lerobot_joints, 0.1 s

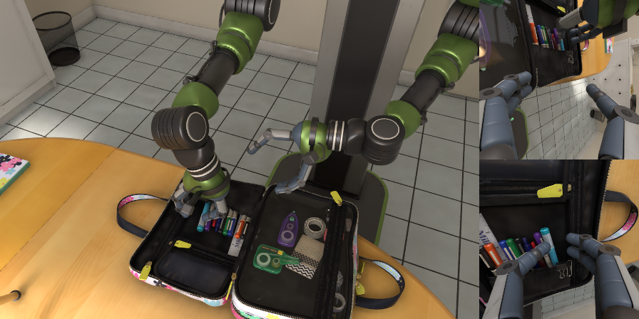R joints -1 21 63 25 -85 84, 585 -203 50, 3 -26 -97, 7 -96 26, 24, tips 0 -22 145, 12 19 146, -12 19 146. L joints -19 -5 83 91 -62 57, 459 -91 111, 34 -67 -66, -17 -73 66, 85, tips 0 52 146, 12 -50 147, -12 -50 147. Torso joints 705. Camera 991 76 715, -63 -28 -72, -40 92 0
{"right_j1.pos": -0.8, "right_j2.pos": 20.6, "right_j3.pos": 63.0, "right_j4.pos": 24.9, "right_j5.pos": -85.3, "right_j6.pos": 83.9, "right_grip.pos": 19, "right_thumb_x.pos": 0.0, "right_thumb_y.pos": -21.8, "right_thumb_z.pos": 145.3, "right_index_x.pos": 11.5, "right_index_y.pos": 19.4, "right_index_z.pos": 146.4, "right_middle_x.pos": -11.5, "right_middle_y.pos": 19.2, "right_middle_z.pos": 146.3, "left_j1.pos": -19.4, "left_j2.pos": -4.7, "left_j3.pos": 82.5, "left_j4.pos": 91.3, "left_j5.pos": -61.6, "left_j6.pos": 57.5, "left_grip.pos": 67, "left_thumb_x.pos": 0.0, "left_thumb_y.pos": 51.7, "left_thumb_z.pos": 145.5, "left_index_x.pos": 11.5, "left_index_y.pos": -50.1, "left_index_z.pos": 146.7, "left_middle_x.pos": -11.5, "left_middle_y.pos": -50.4, "left_middle_z.pos": 146.7, "t1.pos": 705.2}

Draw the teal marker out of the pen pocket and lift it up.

{"right_j1.pos": -1.3, "right_j2.pos": 20.6, "right_j3.pos": 63.3, "right_j4.pos": 24.4, "right_j5.pos": -85.5, "right_j6.pos": 84.7, "right_grip.pos": 18, "right_thumb_x.pos": 0.0, "right_thumb_y.pos": -20.2, "right_thumb_z.pos": 145.4, "right_index_x.pos": 11.5, "right_index_y.pos": 19.5, "right_index_z.pos": 146.3, "right_middle_x.pos": -11.5, "right_middle_y.pos": 19.3, "right_middle_z.pos": 146.2, "left_j1.pos": -19.4, "left_j2.pos": -4.6, "left_j3.pos": 82.6, "left_j4.pos": 91.3, "left_j5.pos": -61.6, "left_j6.pos": 57.6, "left_grip.pos": 67, "left_thumb_x.pos": 0.0, "left_thumb_y.pos": 51.8, "left_thumb_z.pos": 145.6, "left_index_x.pos": 11.5, "left_index_y.pos": -50.5, "left_index_z.pos": 146.7, "left_middle_x.pos": -11.5, "left_middle_y.pos": -50.7, "left_middle_z.pos": 146.7, "t1.pos": 704.8}
